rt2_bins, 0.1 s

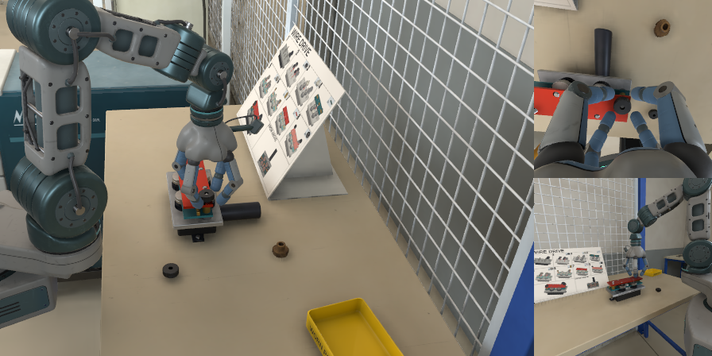R 469 -59 113, 0 0 -100, -86 -51 0, 45, tips 0 -32 157, 32 0 157, 0 32 157, -32 0 157. Base. Camera 24 -908 773, 48 69 -54, 84 -54 6

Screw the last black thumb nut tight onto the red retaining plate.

0 128 128 133 128 128 128 184 128 128 128 128 128 128 128 128 128 128 128 128 128 128 128
